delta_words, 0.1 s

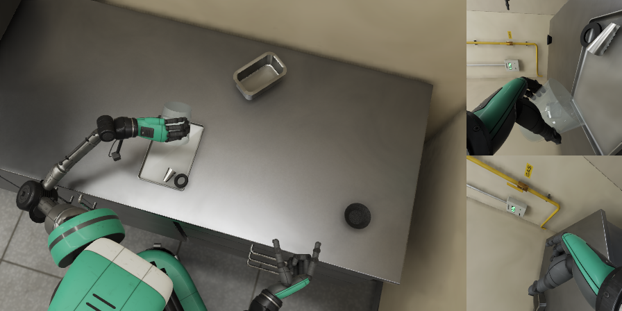R 158 1171 163, 6 -12 99, 97 25 -3, 67, tips 15 -10 124, 15 102 125, 6 43 75, -10 40 67, -21 38 61. L -187 1370 570, 52 61 60, -83 23 50, 91, tips 15 15 122, 21 -92 126, 4 -90 126, -13 -88 122, -28 -87 110. Camera 1481, 0 95 32, 100 0 0

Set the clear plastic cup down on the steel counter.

R left 9 up 8 away 4 tipnear 2 ccw 4 tipright 5 close 15t500512500i500488498m500500500r500500500l500500498 L right 1 up 15 away 5 tipnear 7 tipleft 2 close 15t498477505i500510500m500513499r500503500l500500500
